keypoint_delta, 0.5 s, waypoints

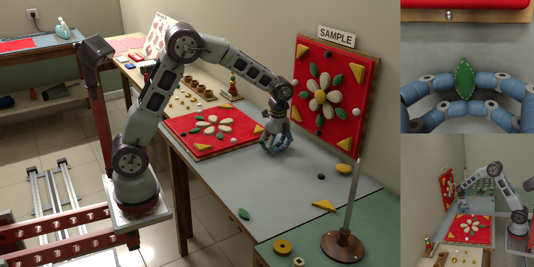R 249 755 1166, -1 100 0, 88 1 48, 22, tips 18 -21 131, 18 17 131, -18 6 127, -18 -6 127. Base. Camera 756, -3 50 87, 100 5 0

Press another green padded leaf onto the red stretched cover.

R491458513515501505487501494t500509495i500486493m500495497r500505497
